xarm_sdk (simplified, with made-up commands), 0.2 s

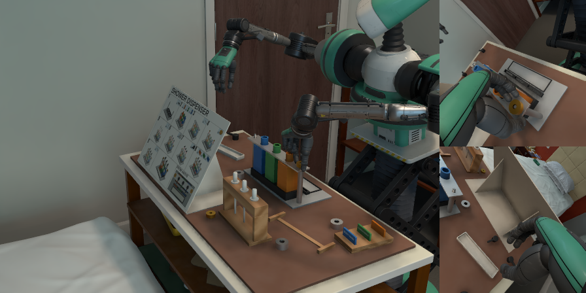R 420 -389 1056, 0 0 -100, 86 50 0, 37, tips 15 21 124, 24 73 125, 6 73 125, -10 40 67, -21 39 60. L 430 84 966, 0 0 -100, 41 91 0, 36, tips 17 -22 125, 24 -72 125, 6 -73 125, -9 -39 62, -21 -39 56. Base. Camera 1271 1227 1627, -42 -82 -40, -89 46 -1
right.set_servo_cartesian([420.0, -389.4, 1055.6, 179.8, 0.0, 120.2])
right.set_gripper_position(326)
right.move_thumb(15.0, 21.0, 124.5)
right.move_index(23.6, 72.7, 125.4)
right.move_middle(6.5, 72.9, 125.2)
right.move_ring(-9.9, 40.0, 66.6)
right.move_little(-21.0, 39.0, 59.8)
left.set_servo_cartesian([430.1, 83.6, 965.6, -179.8, 0.2, 155.5])
left.set_gripper_position(318)
left.move_thumb(16.9, -21.5, 124.5)
left.move_index(24.3, -72.1, 125.5)
left.move_middle(5.9, -72.7, 125.4)
left.move_ring(-9.4, -39.5, 61.9)
left.move_little(-21.3, -38.7, 55.7)
base.move(0.0, 0.0, 0.0)

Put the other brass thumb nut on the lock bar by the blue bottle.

right.set_servo_cartesian([419.8, -389.7, 1055.9, 179.8, 0.0, 120.2])
right.set_gripper_position(325)
right.move_thumb(15.1, 20.9, 124.5)
right.move_index(23.8, 72.8, 124.6)
right.move_middle(6.5, 72.1, 125.4)
right.move_ring(-10.8, 40.1, 66.2)
right.move_little(-21.6, 38.6, 59.7)
left.set_servo_cartesian([434.1, 83.3, 986.8, -180.0, -0.3, 157.5])
left.set_gripper_position(313)
left.move_thumb(15.6, -21.8, 124.4)
left.move_index(24.9, -72.1, 125.1)
left.move_middle(6.1, -72.4, 125.5)
left.move_ring(-10.4, -40.7, 65.0)
left.move_little(-20.7, -38.5, 57.7)
base.move(0.2, -0.2, 0.0)
